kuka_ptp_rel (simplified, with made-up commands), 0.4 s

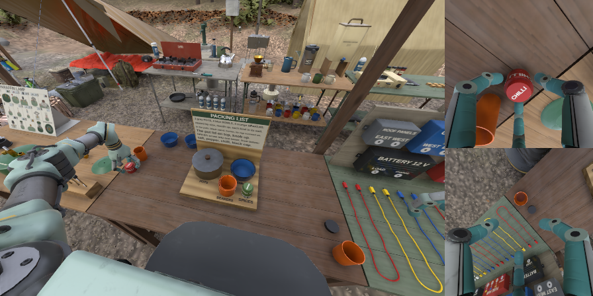R joints 144 -9 121 126 32 59 57, 312 -409 347, 0 0 -100, 94 34 0, 77, tips 0 -47 147, 41 24 146, -40 23 146. L joints 60 60 -74 46 -119 86 121, 477 616 35, 0 1 -100, -94 33 0, 62, tips 0 39 147, 33 -20 146, -34 -20 147. Torso joints 415. Base. Head 13 45. Camera 105 20 672, 69 15 -71, 22 -98 0

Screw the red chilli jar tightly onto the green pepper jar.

R: GRIP(77.9)
L: PTP_REL {A1 -0.20, A2 -0.19, A3 0.06, A4 -0.30, A5 0.11, A6 -0.24, A7 -0.05}
L: GRIP(55.6)
L: SET_thumb({thumb_x 0.0, thumb_y -5.6, thumb_z -0.2})
L: SET_index({index_x -3.3, index_y 2.3, index_z 0.9})
L: SET_middle({middle_x 4.4, middle_y 2.1, middle_z 0.5})
